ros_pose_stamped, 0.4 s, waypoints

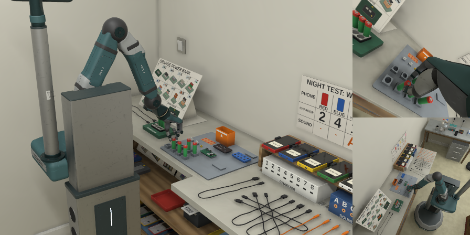R 51 -428 75, 0 0 -100, -6 -100 0, 7, tips 15 31 124, 15 62 126, 6 43 74. Base. Camera -1553 620 960, 77 -51 -38, -55 -83 0
pose: {position: {x: 0.0514, y: -0.4282, z: 0.0751}, orientation: {x: 1.000, y: -0.030, z: 0.002, w: 0.002}}
gripper: {position: 0.0066}
thumb: {thumb_x: 0.0151, thumb_y: 0.0309, thumb_z: 0.1245}
index: {index_x: 0.0153, index_y: 0.0616, index_z: 0.1260}
middle: {middle_x: 0.0060, middle_y: 0.0434, middle_z: 0.0742}
base: {forward: 0.0000, left: 0.0000, turn_left: 0.000}

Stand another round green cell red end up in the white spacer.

pose: {position: {x: 0.0513, y: -0.4281, z: 0.0750}, orientation: {x: 1.000, y: -0.030, z: 0.002, w: 0.002}}
gripper: {position: 0.0000}
thumb: {thumb_x: 0.0161, thumb_y: 0.0445, thumb_z: 0.1205}
index: {index_x: 0.0176, index_y: 0.0489, index_z: 0.1217}
middle: {middle_x: 0.0060, middle_y: 0.0434, middle_z: 0.0713}
